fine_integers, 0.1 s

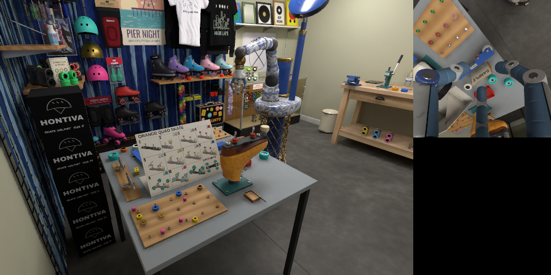R 565 -26 1111, 0 0 -100, -3 100 0, 46, tips 0 -31 147, 27 16 147, -27 15 147. Base. Camera 1875 732 1424, -72 -57 -40, -62 78 0
56453,-2633,111113,427,-31368,-21,4573,0,-3063,14677,2694,1557,14688,-2701,1489,14699,0,0,0

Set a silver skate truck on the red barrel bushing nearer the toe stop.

56453,-2644,111114,428,-31369,-25,4594,0,-3072,14675,2721,1553,14683,-2707,1504,14693,61,-5043,469
